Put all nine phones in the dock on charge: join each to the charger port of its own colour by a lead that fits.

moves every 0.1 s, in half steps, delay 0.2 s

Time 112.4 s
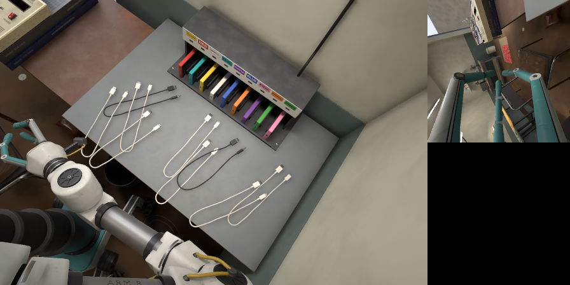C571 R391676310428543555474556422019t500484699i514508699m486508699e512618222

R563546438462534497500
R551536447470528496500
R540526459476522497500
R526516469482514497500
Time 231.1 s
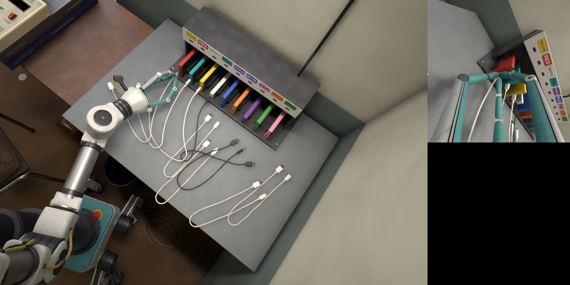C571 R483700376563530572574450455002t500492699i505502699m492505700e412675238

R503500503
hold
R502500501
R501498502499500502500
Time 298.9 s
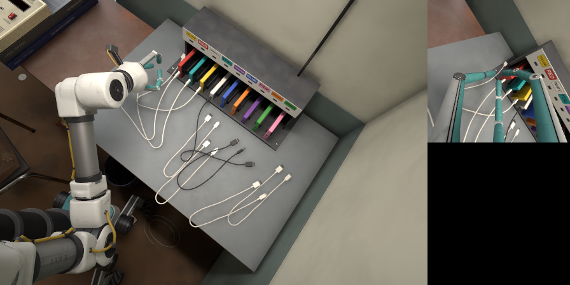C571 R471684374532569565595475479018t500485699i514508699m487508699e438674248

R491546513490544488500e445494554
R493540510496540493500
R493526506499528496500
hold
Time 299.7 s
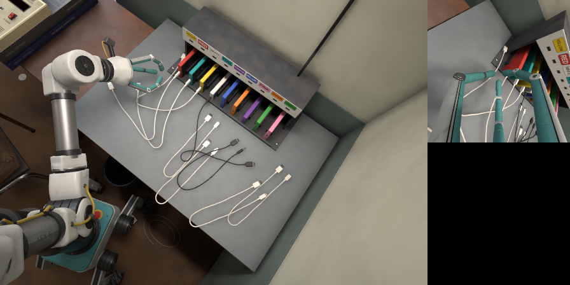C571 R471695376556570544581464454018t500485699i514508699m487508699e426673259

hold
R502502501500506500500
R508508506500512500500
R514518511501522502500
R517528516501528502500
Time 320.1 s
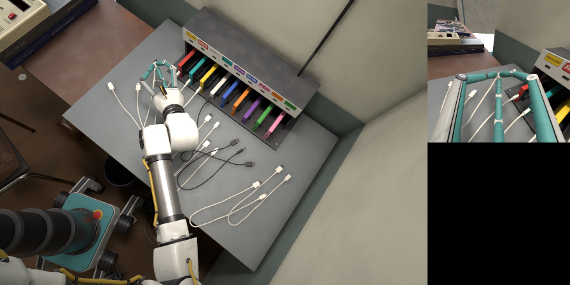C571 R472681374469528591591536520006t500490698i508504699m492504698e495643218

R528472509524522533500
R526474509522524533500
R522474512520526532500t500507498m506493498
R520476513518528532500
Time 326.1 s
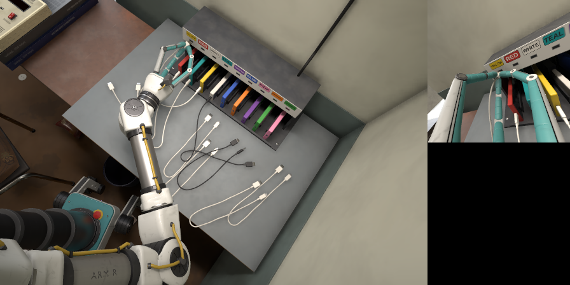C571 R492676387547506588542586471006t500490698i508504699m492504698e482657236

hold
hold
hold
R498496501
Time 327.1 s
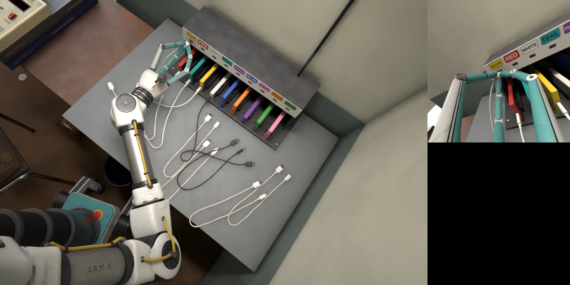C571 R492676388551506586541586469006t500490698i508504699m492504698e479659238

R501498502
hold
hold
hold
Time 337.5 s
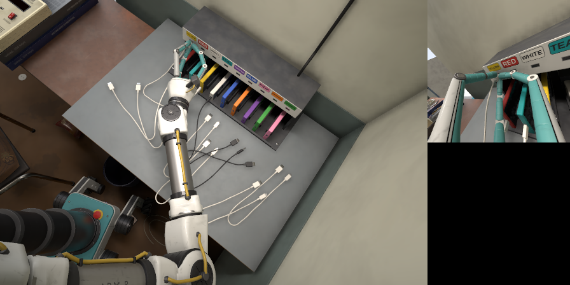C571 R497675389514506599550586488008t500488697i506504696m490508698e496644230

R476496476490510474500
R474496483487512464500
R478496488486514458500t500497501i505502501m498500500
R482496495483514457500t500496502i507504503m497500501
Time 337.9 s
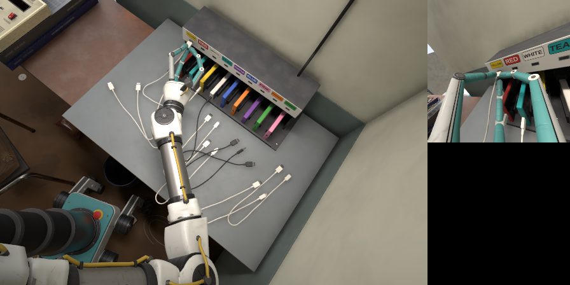C571 R495675385518507598556581484010t500488697i507504696m489509698e498642229

R485496498483516455500t500495502i507504503m496500501
R486496502483516455500
R486498502483514457500i502501501
R488496503485514456500t500499500i502501500
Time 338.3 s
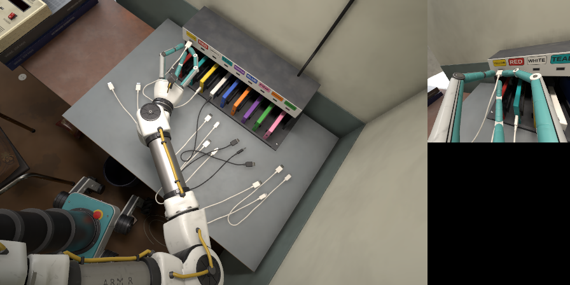C571 R493675385529511595573561470021t500483699i514508699m485509699e500640233

R488496503485514456500
R487498504485514455500
R487498504483516455500
R488498503483516455500
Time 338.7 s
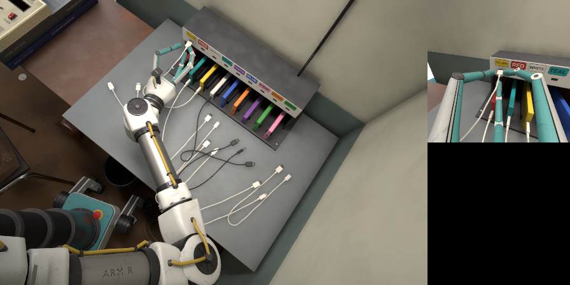C571 R492675385539511591583539460023t500482699i516509699m485509699e498642238

R488498503483516457500
R489498505485514456500e481516535
R489498505486514458500
R490498503489510470500
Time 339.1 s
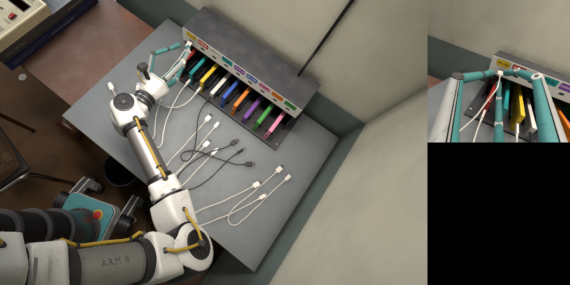C571 R491675386549509587585514450023t500482699i516509699m485509699e495646243

hold
hold
R498498499
hold
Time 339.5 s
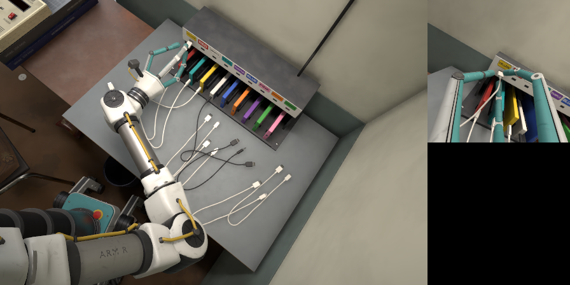C571 R491675386554507584584501446023t500482699i516509699m485509699e493647247

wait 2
R501500496
R503500495499500498500t500506499i493496498m508495498
R504502493t500501500i499499500m501499500
Rt500503499i496498499m504497499
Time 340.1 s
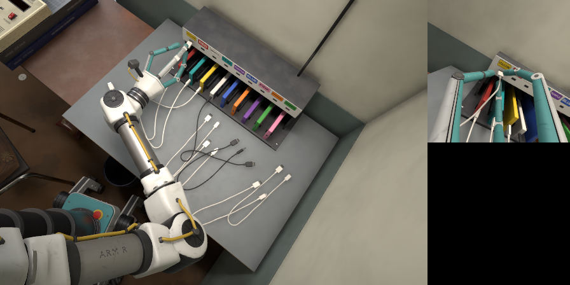C571 R491676386554507584584501446020t500484699i514508699m486508699e493647246

R501500496t500511496i486492495m514492495
Rt500501500i498499500m502499500
Rt500506499i493496498m508496497
Rt500497503i502502503m498502503
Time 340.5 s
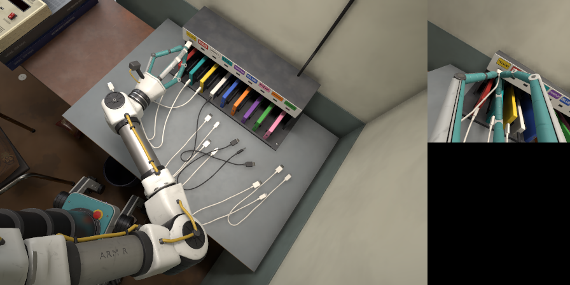C571 R492676385554507584584500446002t500492696i507503696m494503697e493647246

Rt500500502i501501503
Rt500499501i500501501m500501501
Rt500508497i491495496m510495496
Rt500509497i489493495m512493495
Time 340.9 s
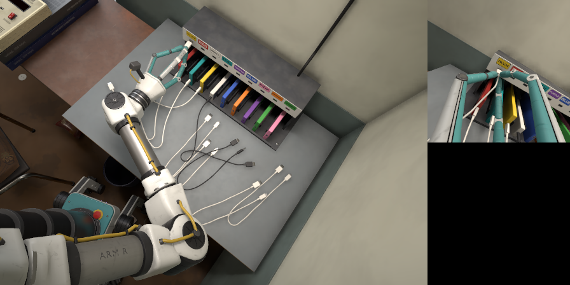C571 R492676385554507584584500446006t500490699i508505699m492504699e493647246

Rt500501500i499499500m502499499
Rt500504499i494497498m507496497
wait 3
R498496501
R497496503
R497494505
R498494509
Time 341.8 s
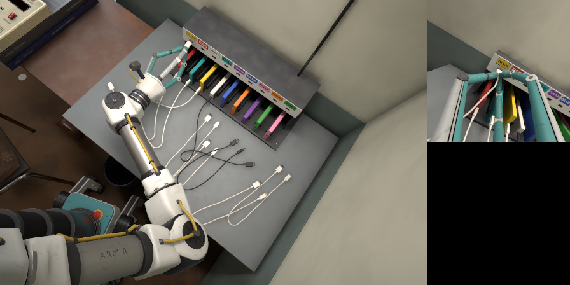C571 R492676385554507584584500446001t500492698i505503698m494503699e493647246

R501494510i494496498
R503496512t500506498i493496497m509495497
R506496513t500507498i491495497m510494496
R508496514t500508497i490494496m511494495
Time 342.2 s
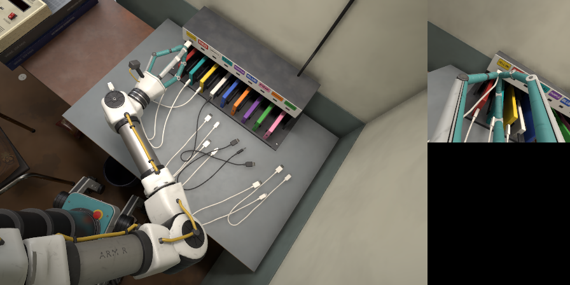C571 R491676386554507584584500446001t500492698i505503698m494503698e493647247

R512496513t500509497i489494496m513493495
R515496514t500510496i487493495m514492494
R515494514t500511496i486492495m515491494
R515494514t500513496i485492494m516491493
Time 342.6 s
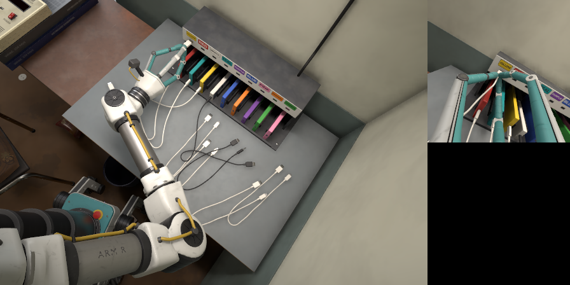C571 R491676387553507584584500446000t500492698i505503697m495503698e493647247

R517494514t500514495i484491493m517490492
R519494515t500515494i483491492m518490491
R519492515t500516494i482490492m520489491
R519492515t500518493i481490491m521489490
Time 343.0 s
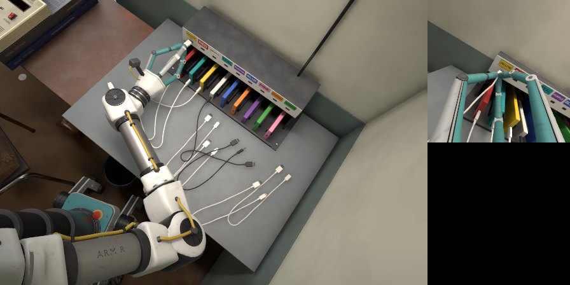C571 R491676387553507584585500447000t500491698i504502697m496502697e492647248

Rt500519493i479489491m522488490
R519492515t500520492i478488490m523488489
Rt500521492i477488489m524487488
Rt500522491i476487488m526486487
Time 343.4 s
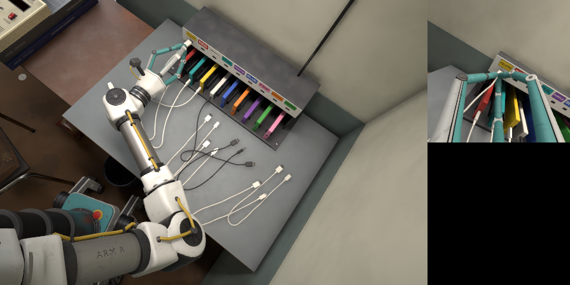C571 R492676388553508584585500447000t500491698i504501696m496501697e493647248

hold
hold
R517492516t500525490i472485486m529484485
R518494518t500526489i471484485m530484484
R518494520t500527488i470483484m532483483
Rt500528488i469483483m533482482
Rt500529487i468482482m534482481
Ri466481481m535481480
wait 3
R521494521t500533484i463479477m539479476
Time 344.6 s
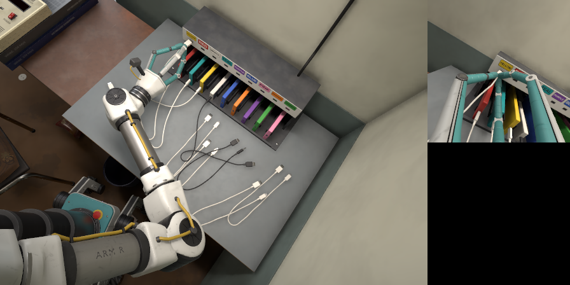C571 R492676388553507584585500447000t500492697i504502696m496502697e492647248

Ri462479476m540478475
R521494523t500534483
hold
hold
R523494522
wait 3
Rt500536482i458476473m543476472
R524492524t500537481i458476472m543476471
Ri457476472m544475471
R524494526
hold
R524494526
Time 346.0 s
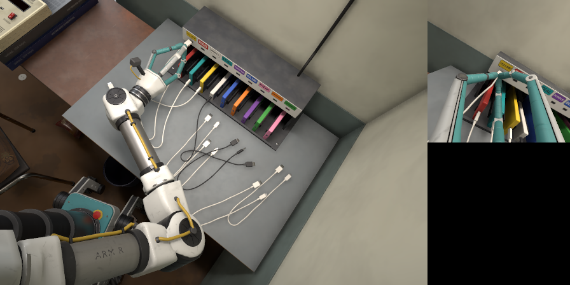C571 R492676388553507584585500447000t500492697i504502696m496501696e492647248

hold
hold
hold
R527494528t500538480i456475470m545475469
Rt500539480
hold
R529492529
hold
R529494529501502498500
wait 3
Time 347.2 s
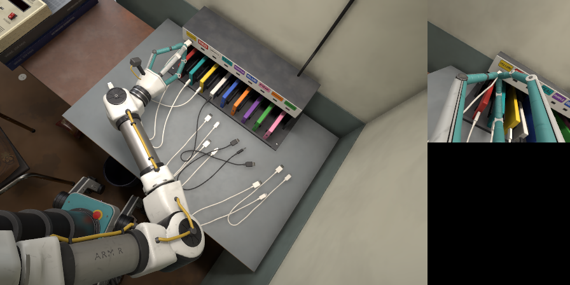C571 R492676388553507584585500447000t500492697i503502696m497502696e492647248

R527492529
hold
R529492529
R530492531
hold
R532492532
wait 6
R533492534
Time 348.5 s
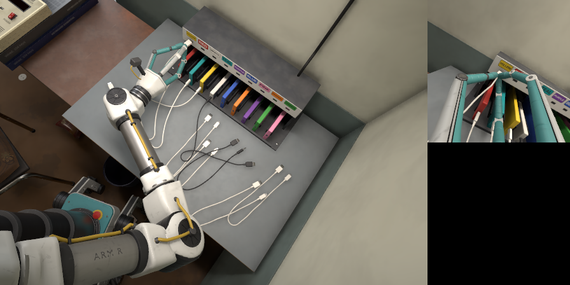C571 R492676388553507584585500447000t500492697i503501695m497502695e492647248

hold
R534492536
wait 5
R532492530t500537481i458476473m543475473
R530492524t500535483i460477475m541476475
R528490519i461478476m540477475
R525490514t500534483m539478476
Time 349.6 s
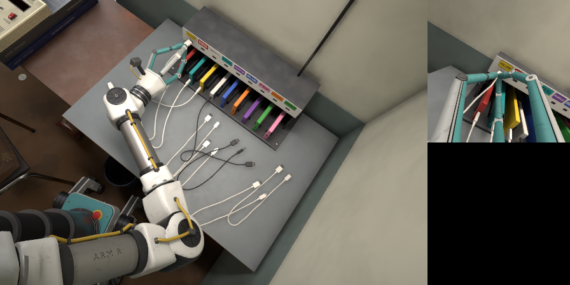C571 R492676388553507584585500447000t500492697i503501695m496502695e492647248

R522490510t500534484i462479477m539478477
R510492507t500533485i463479478
R506494507
R506496505
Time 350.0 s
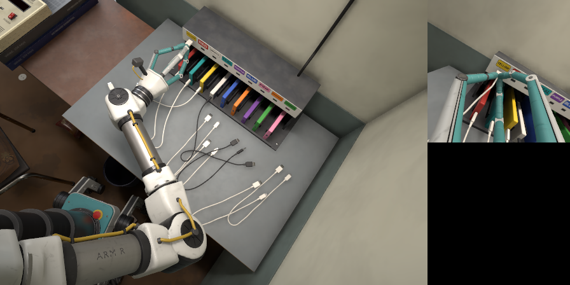C571 R493676388553507584585500447000t500493697i503502695m498503696e493647247

R504496505t500532485i464479478m537476476
hold
R506496507
R509496508
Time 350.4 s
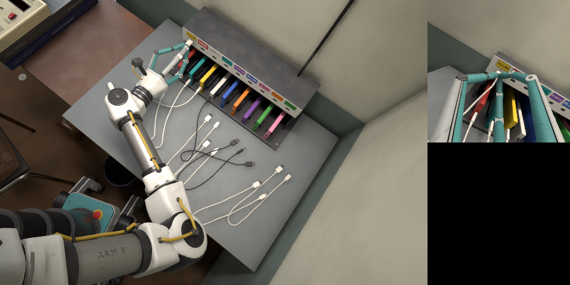C571 R493675387554507584584500446000t500492697i503501696m497504697e493647247

R509496510m537477476
R512496511
R512494513
R515494514
Ri464480479
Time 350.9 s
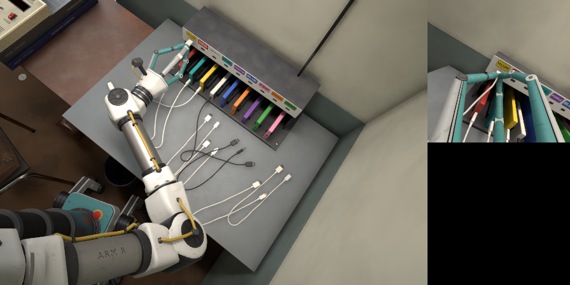C571 R493675388553507584584500446000t500493697i503501695m497504697e493647247

hold
Rm537477477
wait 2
R507496508t500528488i469482483m533479481
R501498502t500525490i472484486m529481484
R497500497t500522491i475486488m527483486
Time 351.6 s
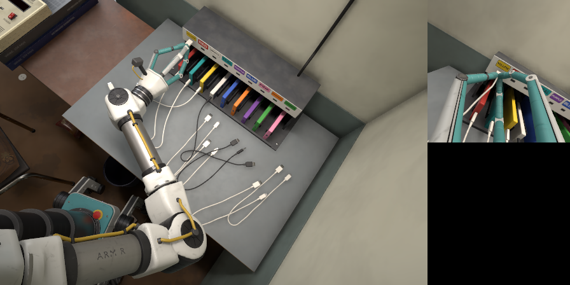C571 R493675388553507584584500446000t500492697i503501695m497504697e493647247

R492498494t500521492i477487489m524484487
Rt500520492i478488490m522484488
Rm521485488
Rt500516494i483491493m518487491
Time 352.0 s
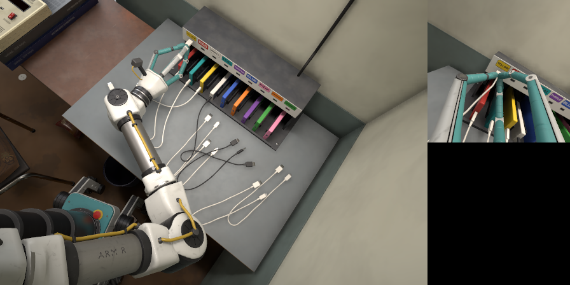C571 R493675387554507584584500446000t500492698i503501696m498504697e493647247

Rt500513496i487493495m514490493
R495498497
R495498497t500513496m512490494
Ri487493495
Rt500512495
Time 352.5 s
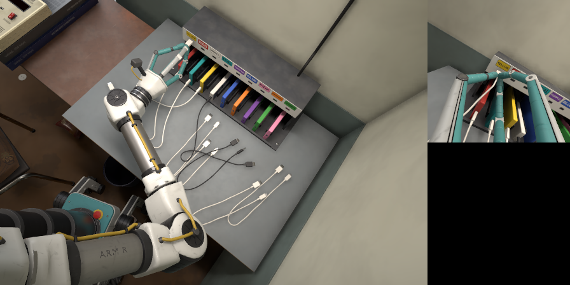C571 R493675387554507584584500446000t500492699i504502697m498504698e492648247

hold
Rt500513495i486492495m514489493
Rt500516494i482490493m518487491
R494498495t500518493i480489491m519486489
Rm520486489
R494498495
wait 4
Rt500516493i483491492m517487490
Rt500506497i494498497m505494496
Rt500494500i507505501m491502500
Rt500490501i512508503m486505502
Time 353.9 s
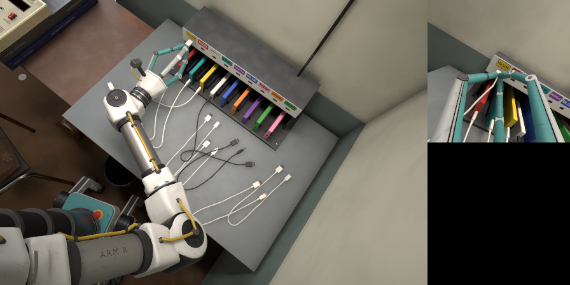C571 R493676387554506584584500446000t500491699i504501697m498504698e492648247

R494496493t500489501i514508503m485505502
R496492493t500495501i507504502m492504502
R494490485m498501500e512490492
R491486476t500501500m501500500
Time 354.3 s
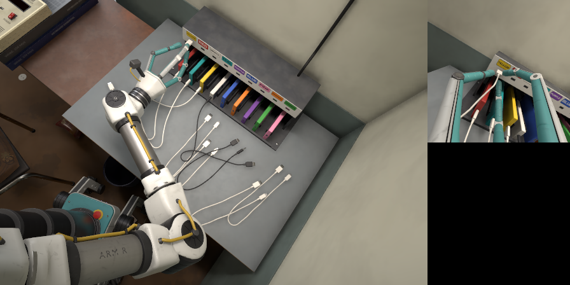C571 R492676386554507584584500446026t500480699i517510700m483509700e492648246

R485480465
R483476457500498500500t500503500i498499500m503499500
R483478455501484498500t500504499i494497498m505497498
R483482457501468496500t500502500i498499500m502499500
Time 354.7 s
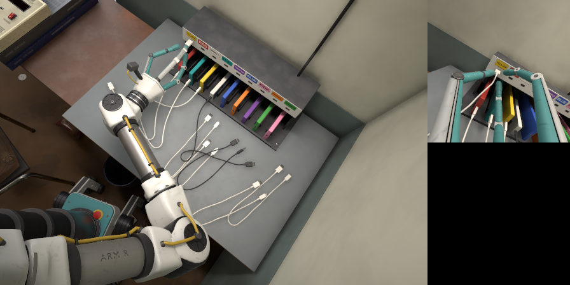C571 R490673381554507584584500446024t500482699i516509700m484509700e495646243

R484488459501458496500
R482490461500454494500
R479492463500452494500
R477494465498452492500
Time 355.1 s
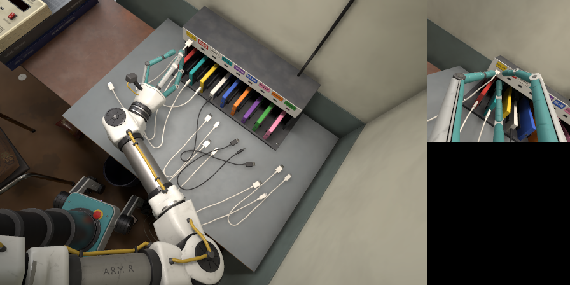C571 R487671376537505593593498463019t500484699i514508700m486508700e502637234

R475496466498452492500
R475498466495454491500
R471498467495454491500
R470498467493452490500
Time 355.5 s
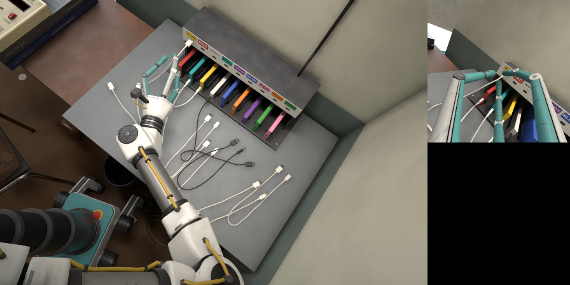C571 R482671371512505599599494488019t500484699i514508700m486508700e509625226

R465502466490452488500
R463504467488452487500
R461506468488456487500
R460508470487458485500
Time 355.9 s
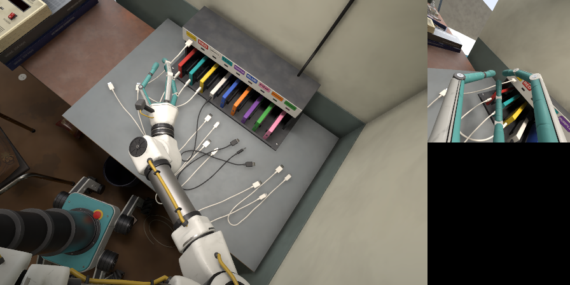C571 R475671366487510599598488514019t500484699i514508700m486508700e512616221

R454512472485458484500
R450514473484458482500
R447518476482460480500
R443522477479462479500
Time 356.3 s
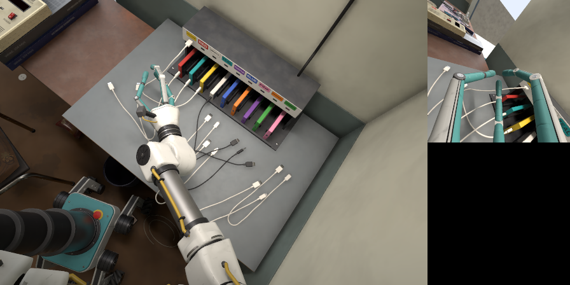C571 R468673361468518593592483535019t500484699i514508700m486508700e514612219

R436526481476466476500
R431528485476468474500e512488532
R424534489476468474500e501510533
R421538494473470472500e494528537
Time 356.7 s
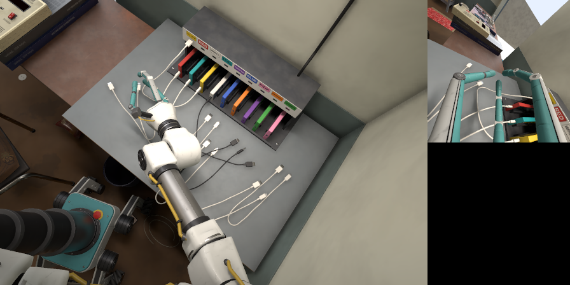C571 R458680357451535580579478558019t500484699i514508700m486508700e515611221

R415544502471474471500e484554544
R416550512470476469500
R421560529468482470500
R428564540469486472500
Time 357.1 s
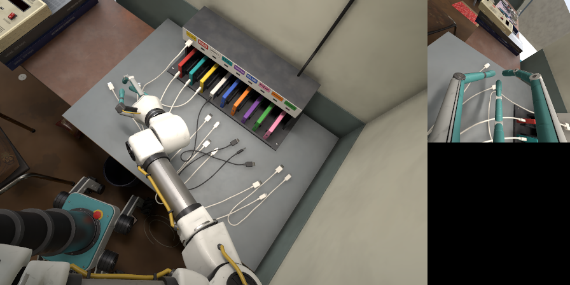C571 R446688357447554565566478572019t500484699i514508700m486508700e513618228

R448548534477492478500
R468526520
hold
hold
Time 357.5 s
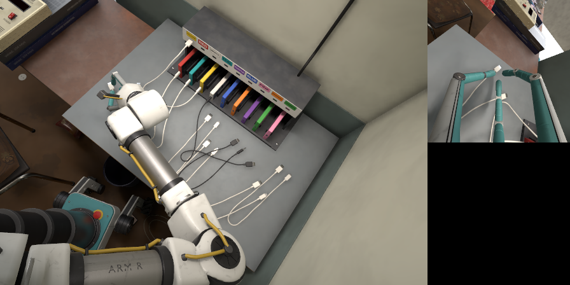C571 R437698361451569553558481579019t500484699i514508700m486508700e507629240

hold
hold
hold
R490502507t500502499i497498499m502499499
R484506515500502500500t500506498i492495497m507496497
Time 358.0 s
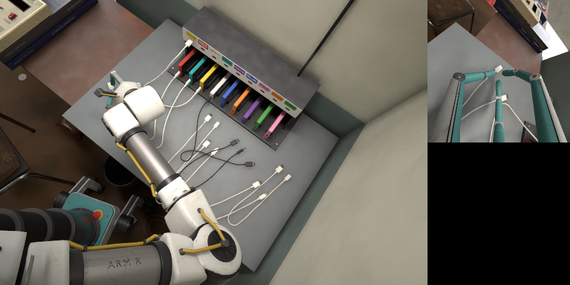C571 R437698362452570553558481579019t500484699i514508700m486508700e507630241

R474512526500504500500t500501500i498499500m501499500
R468516534500506500500t500503500i496497499m505497499
R470526534500508500500t500499502i503502502m498501502
R473532529501508502500t500499501i502501501
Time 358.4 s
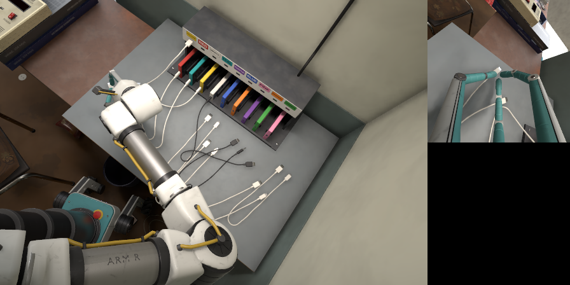C571 R434700364452570553559481578011t500487699i509506699m490506698e505632243

R480534518
R486530510500504500500
R492526502
R496518499500502500500
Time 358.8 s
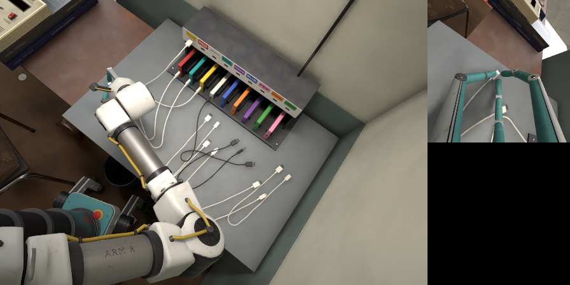C571 R431705369453569555562481576013t500486700i511506700m489506700e500640246

R498512499
hold
hold
hold
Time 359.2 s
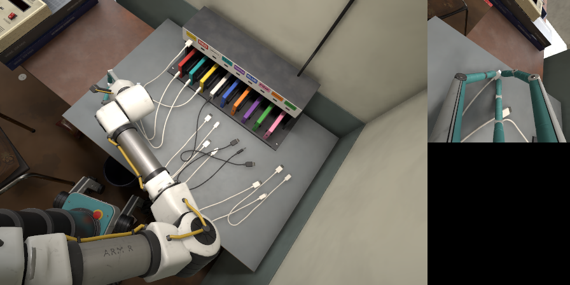C571 R431708369454569556563481576013t500487699i511506700m489507700e499641246

R498502499501500496500t500497500i503502500m497501500
R496500499502500493500t500496500
R491500497504500493500i502501500
R488502495506500492500t500496501
R490504493509500489500
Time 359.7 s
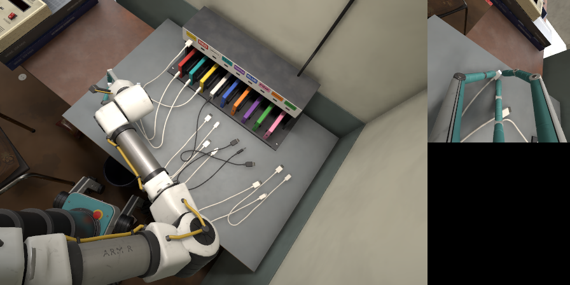C571 R430708370455569556562480575018t500485699i514508700m486508700e498641246

R491504492515502487500
R493504492519502488500
R493504492522502491500t500501500m499500500
R492506488526502497500t500501500
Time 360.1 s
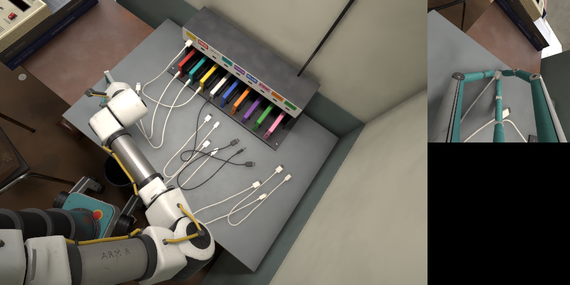C571 R430708369460568561561471573020t500482700i514508700m487508699e495645243

R492508486525500501500t500501500
R494508487520500503500
hold
R496504495t500498501
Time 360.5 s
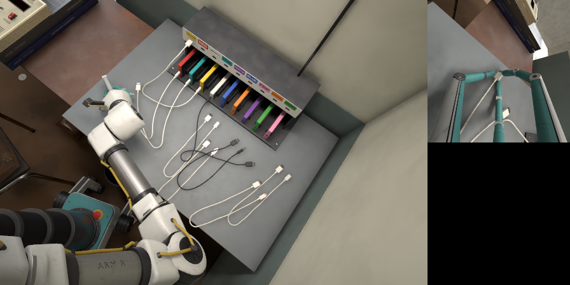C571 R429708368460560569561461569018t500486699i514508700m487509699e492649235

Rt500501501i497498500m501498500
Rt500503501i495497500m503497500
Rt500504500
R498500501t500505500i499500499m503497500
